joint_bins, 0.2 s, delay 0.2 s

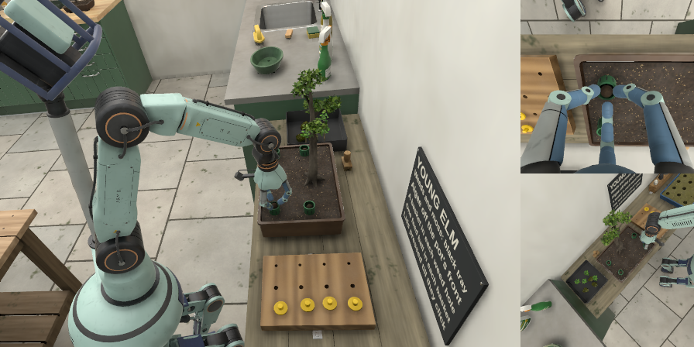R joints 6 6 109 1 54 -35, 409 -43 131, 0 -1 -100, 87 49 0, 23, tips 0 -21 147, 16 9 146, -16 10 146. Torso joints 160. Base. Camera 118 -694 911, 28 68 -68, 87 -47 -12

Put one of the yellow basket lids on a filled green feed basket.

128 128 128 128 128 128 54 128 128 128 128 128 128 128 128 128 128 128 128 128
